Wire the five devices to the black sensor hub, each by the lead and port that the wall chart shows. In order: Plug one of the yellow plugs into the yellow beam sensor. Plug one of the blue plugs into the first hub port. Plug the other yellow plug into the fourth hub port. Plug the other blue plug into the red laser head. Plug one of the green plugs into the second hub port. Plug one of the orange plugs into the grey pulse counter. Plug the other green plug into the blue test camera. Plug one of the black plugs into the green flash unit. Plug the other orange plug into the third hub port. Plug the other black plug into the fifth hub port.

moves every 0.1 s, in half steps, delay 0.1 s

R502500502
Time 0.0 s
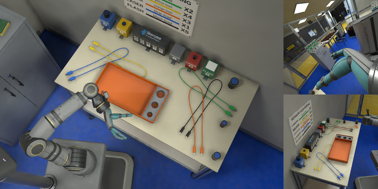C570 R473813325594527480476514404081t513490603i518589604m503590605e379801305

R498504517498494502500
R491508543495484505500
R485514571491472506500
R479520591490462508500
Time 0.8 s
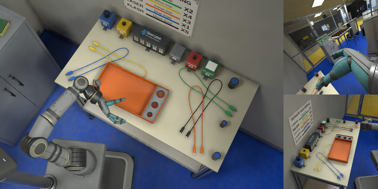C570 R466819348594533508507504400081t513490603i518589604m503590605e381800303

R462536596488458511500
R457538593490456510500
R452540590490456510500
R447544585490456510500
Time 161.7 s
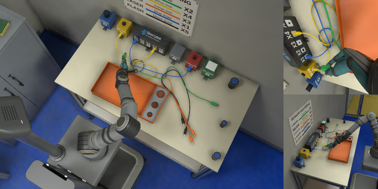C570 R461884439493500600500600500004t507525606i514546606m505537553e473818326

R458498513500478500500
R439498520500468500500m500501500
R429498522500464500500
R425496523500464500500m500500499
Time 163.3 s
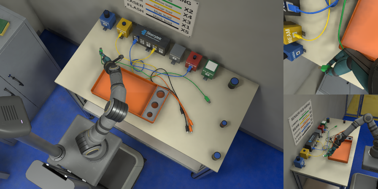C570 R431883447448500585500600500004t507525606i513546606m505538553e461812342

R578500464500544500500
R579500468500544500500
R580500474500544502500
R579504489500542500500
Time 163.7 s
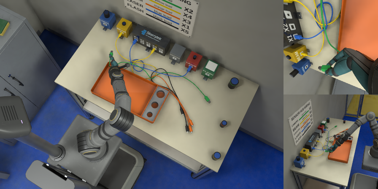C570 R447883441475500597500600500004t507525606i513546606m505538553e469814330

R582508502500540500500
R582512519500528500500
R583514531
R573516533
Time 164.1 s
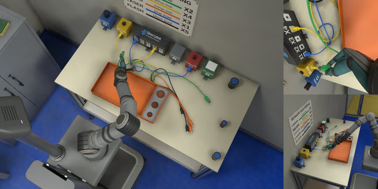C570 R462885443492500600500600500004t507525606i513546606m505538553e473819330

R560512532
R539506520
hold
hold
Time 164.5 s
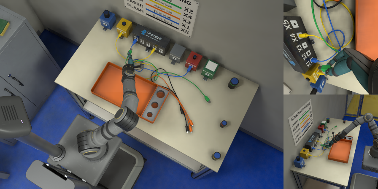C570 R470886447493500600500600500004t507525606i513546606m505538553e471818334

R502500500
hold
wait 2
B500503500
B500512500
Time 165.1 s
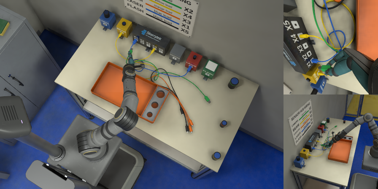C570 R470886448493500600500600500004t507525606i513546606m505538553e471818335

B500524500
B500536500
B500547500
B500556500
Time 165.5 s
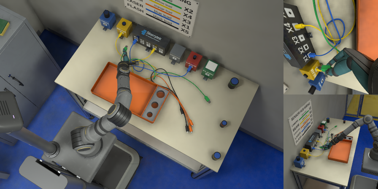C570 R458886455493500600500600500004t507525606i513546606m505538553e458818342

B500562500
B500564500
B500565500
B500562501
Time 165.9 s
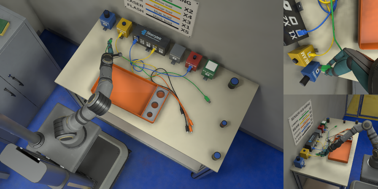C570 R434887468493500600500600500004t507525606i513546606m505538553e435818355

B500557501
B500550500
B500540500
B500528500
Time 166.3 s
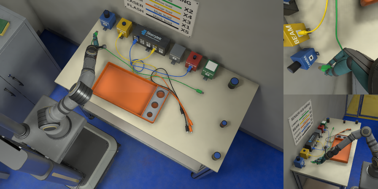C570 R416887478493500600500600500004t507525606i513546606m505538553e420818364

B500515500
hold
hold
hold
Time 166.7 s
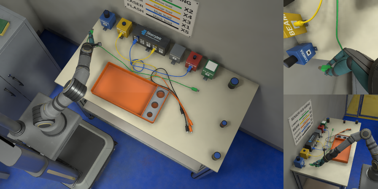C570 R412887481493500600500600500004t507525606i513546606m505538553e413818368

hold
hold
hold
Rt507516496i502489496
Rt507515497i502490497m500500501
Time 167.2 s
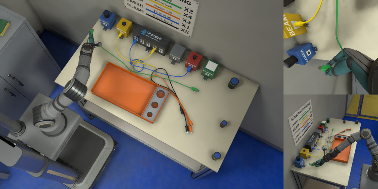C570 R412887481493500600500600500004t507525606i513546606m505538553e413818368

Rt506514497m500500502
Ri501491497
Rt506514497i501492497m500499502
Rm500499502
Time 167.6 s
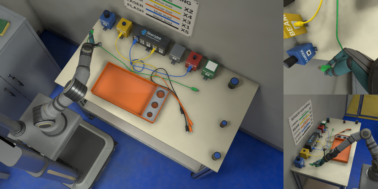C570 R412887481493500600500600500004t507525606i514546606m505537555e413818368

hold
hold
hold
hold
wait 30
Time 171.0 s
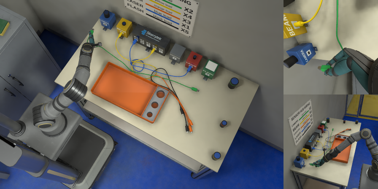C570 R412887481493500600500600500004t507525606i515546606m505537556e413818368

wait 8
R498504492494498489500t506515497i501491497m500500501
R495506485487498478500t506517496i501489496m500501500
R489508480481496467500m500501499
R489506478477496462500i501489496m500500498
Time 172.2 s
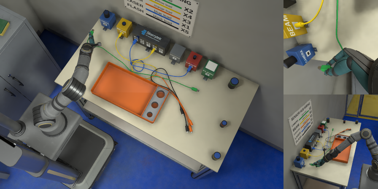C570 R412887480492503600505600497004t507525606i515545606m505537557e411816369

R489504476476494458500t506519495i501487495m500500498
R489502476478496458500t506521494i501486494m500500498
R489500476478496458500t507523494i502484494
R489500476478496458500t507524493i503482493m500501498e390466528
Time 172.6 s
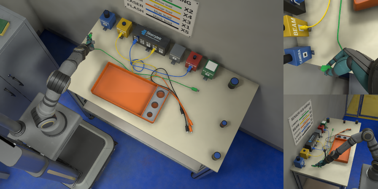C570 R409889475492520598532593484004t507525606i513546606m505537554e391804375

R487496476479496460500t507524492i504480491e404474519
R487496476479496460500t507524492i503479491e434484508
R488500474478496458500
R487502476478496458500t509522493i503480492
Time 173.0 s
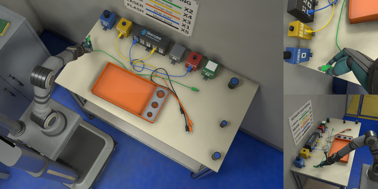C570 R407889472495531595551582476003t505527605i514546606m505538553e379801377

R487502476478496458500t510517496i503485495
R485502477480496457500t509515497i502487496
R487502476480496457500t509514497
R487500476480494457500
